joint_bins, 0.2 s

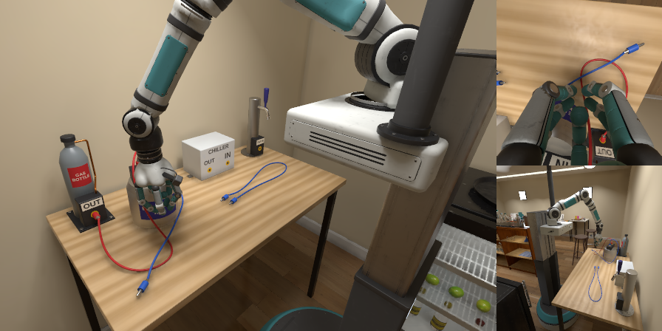R joints -46 56 94 -3 35 6, 435 377 152, -4 -9 -100, 73 68 -9, 22, tips 0 -20 147, 19 -6 146, 10 13 146, 13 -17 93, -16 -5 147. Torso joints 924. Base. Camera -162 668 606, 61 -65 -45, -71 -70 5

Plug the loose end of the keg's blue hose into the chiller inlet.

133 135 123 170 131 125 36 128 128 128 128 128 128 128 128 128 128 128 128 128 128 128 128 128 128 128
